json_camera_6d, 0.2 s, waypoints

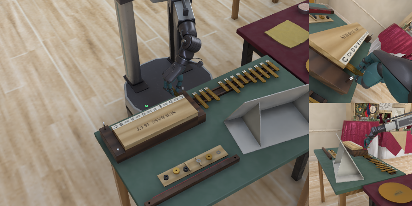R 89 -55 1818, 9 75 66, -86 39 -33, 13, tips 14 33 123, 23 62 122, 6 61 123, -8 29 64, -17 31 56. Base. Camera 1334, -7 -70 -71
{"arm": {"position": [0.089, -0.055, 1.818], "rotation": [0.504, 0.535, -0.678, -0.859, 0.393, -0.328], "gripper": 0.013, "thumb": [0.014, 0.033, 0.123], "index": [0.023, 0.062, 0.122], "middle": [0.006, 0.061, 0.123], "ring": [-0.008, 0.029, 0.064], "little": [-0.017, 0.031, 0.056]}, "base": [0.000, 0.000, 0.000]}

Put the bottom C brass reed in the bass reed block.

{"arm": {"position": [0.092, -0.052, 1.815], "rotation": [0.503, 0.535, -0.679, -0.860, 0.392, -0.328], "gripper": 0.000, "thumb": [0.017, 0.049, 0.117], "index": [0.023, 0.056, 0.121], "middle": [0.005, 0.052, 0.119], "ring": [-0.008, 0.029, 0.062], "little": [-0.016, 0.031, 0.057]}, "base": [0.000, 0.000, 0.000]}
